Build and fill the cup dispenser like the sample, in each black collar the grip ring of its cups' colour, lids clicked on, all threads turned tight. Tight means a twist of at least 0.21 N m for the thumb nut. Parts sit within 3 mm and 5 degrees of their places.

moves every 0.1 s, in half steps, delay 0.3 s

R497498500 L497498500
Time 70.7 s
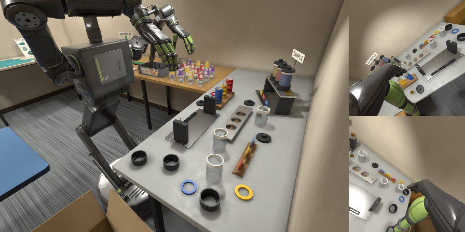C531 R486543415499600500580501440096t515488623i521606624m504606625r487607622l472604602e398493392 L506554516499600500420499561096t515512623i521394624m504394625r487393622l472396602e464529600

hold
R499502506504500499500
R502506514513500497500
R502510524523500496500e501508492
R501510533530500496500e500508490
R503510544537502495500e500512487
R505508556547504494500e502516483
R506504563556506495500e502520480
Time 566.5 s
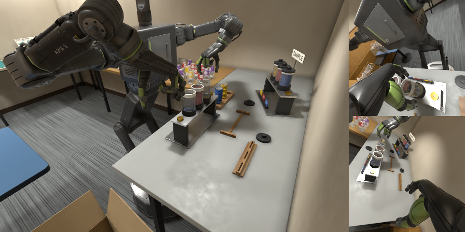C531 R488549357500600500589500546077t515501624i524592625m506593626r490540566l479539559e403528368 L540571477501600498599500512066t515494624i524413625m506413625r490459566l479461560e576524551

L560518578503478500500
L548538564503482500500
L538556549503486500500
L520568527502492499500
L509574511
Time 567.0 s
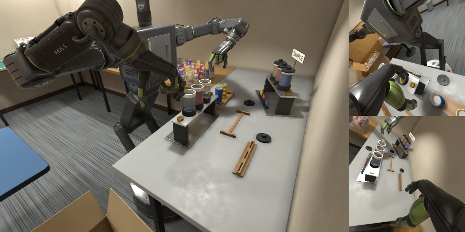C531 R488549357500600500589500546077t515501624i524592625m506593626r490540566l479539559e403528368 L558575500500600499594501535066t515494624i524413625m506413625r490459566l479461560e562532578

L500570503502500499500
L498558501
L498534501e505500496
L498510501e503496500
Le501498502
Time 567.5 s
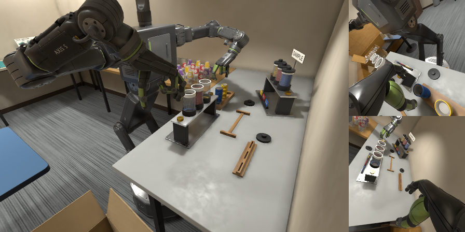C531 R488549357500600500589500546077t515501624i524592625m506593626r490540566l479539559e404528368 L562594505499600500592501540066t515494624i524413625m506413625r490459566l479461560e561536580

hold
hold
hold
hold
hold
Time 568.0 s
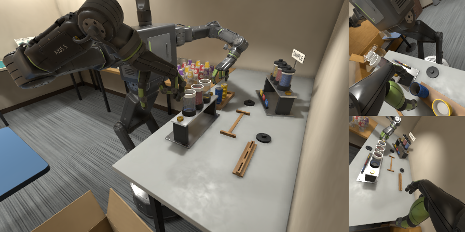C531 R488549357500600500589500546077t515501624i524592625m506593626r490540566l479539559e403528368 L562597505500600500592500540066t515494624i524413625m506413625r490459566l479461560e561536580

hold
L497500500
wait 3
L496524501t500497500i500501500m500502500
L493548501t500492500i500503500m500504500r500500498l500500498
L493554501t500497500i500501500m500501500r500501500l500501500
L497544503499500498500t500493500i500504500m500504500r500500499l500500499
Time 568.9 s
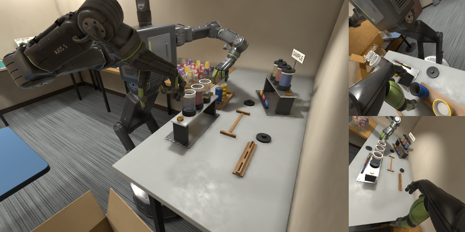C531 R488549357500600500589500546077t515501624i524592625m506593626r490540566l479539559e403527368 L562597505500600500592500540066t515494624i524413625m506413625r490459566l479461560e562536580

L498526501t500503500i500501500m500499500r500500501l500500501
Li500500499
L498498501i500499500
Li500499500
hold
